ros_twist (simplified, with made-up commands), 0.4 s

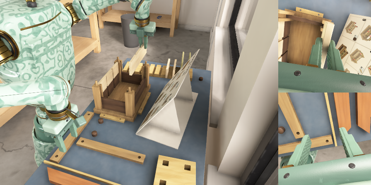R 421 -362 155, 0 -1 -100, -1 -100 1, 56. L 516 179 280, -1 22 -98, 100 0 -1, 11. Base. Camera 774 -705 682, -24 76 -60, 95 30 0

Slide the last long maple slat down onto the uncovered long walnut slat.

right_twist: {linear: {x: 0.000, y: 0.000, z: 0.000}, angular: {x: 0.00, y: 0.00, z: 0.00}}
right_gripper: {position: 0.056}
left_twist: {linear: {x: 0.012, y: -0.039, z: -0.073}, angular: {x: 0.00, y: 0.00, z: 0.00}}
left_gripper: {position: 0.000}
cmd_vel: {linear: {x: 0.000, y: 0.000}, angular: {z: 0.000}}
